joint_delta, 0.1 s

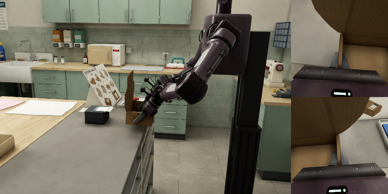R joints 17 42 -67 115 21 -65 51, 466 -103 79, 68 2 -74, 4 -100 1, 8. L joints 36 47 -86 116 7 -71 82, 451 107 72, 66 3 -75, 4 -100 -1, 9. Torso joints 862. Base. Camera 247 1303 517, 13 -96 -26, -99 -14 2

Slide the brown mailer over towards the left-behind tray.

R494498511502486491502496 L522500471498524494497491 B499444500
